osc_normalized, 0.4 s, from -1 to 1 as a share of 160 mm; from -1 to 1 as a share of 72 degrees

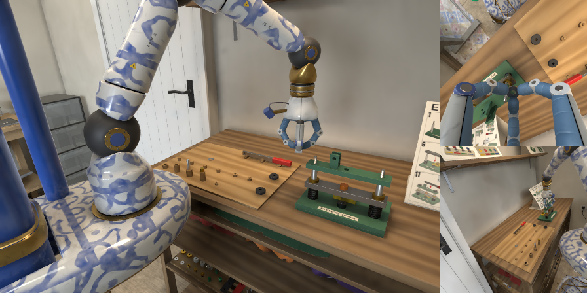R 478 -186 175, 0 0 -100, 84 55 0, 17, tips 0 -18 132, 14 8 132, -14 8 132. Base. Camera -104 -559 464, 59 72 -38, 76 -65 -6

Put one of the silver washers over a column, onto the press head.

[0.155, -0.198, -0.044, 0.003, 0.002, 0.112, 0.97, 0.000, 0.000, 0.000, 0.000, 0.000, 0.000, 0.000, 0.000, 0.000, 0.000, 0.000, 0.000]
